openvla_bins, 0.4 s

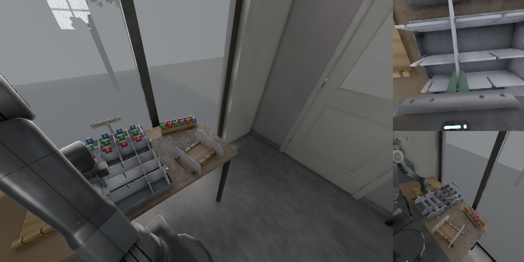R -449 263 631, 2 80 60, 83 -35 44, 4. Base. Head -49 38. Camera 702, 0 -78 -62

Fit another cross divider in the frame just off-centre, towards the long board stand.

127 133 133 130 127 129 0 128 128 128 128 128
